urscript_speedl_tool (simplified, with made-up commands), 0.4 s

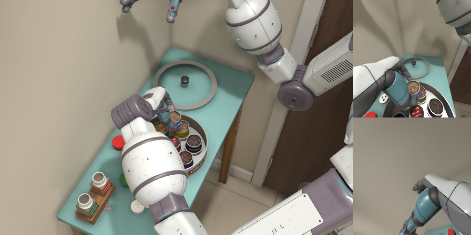R -73 780 902, -52 9 -85, -84 11 53, 119, tips 21 -14 152, 30 130 154, 6 130 155. L -15 1130 812, 42 91 5, 9 1 -100, 27, tips 22 -25 153, 22 -90 154, 9 -56 79. Camera 1248, 0 81 58, 100 0 0

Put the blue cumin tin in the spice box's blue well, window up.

right: speedl(in_tool([0.000, 0.000, 0.000, 0.00, 0.00, 0.00]), a=5)
right: rq_move(0)
right: set_thumb([0.000, 0.000, 0.000])
right: set_index([0.000, 0.000, 0.000])
right: set_middle([0.000, 0.000, 0.000])
left: speedl(in_tool([-0.140, 0.100, -0.057, 0.04, 0.00, -0.09]), a=5)
left: rq_move(230)
left: set_thumb([0.000, 0.000, 0.000])
left: set_index([0.000, 0.000, 0.000])
left: set_middle([0.000, 0.000, 0.000])
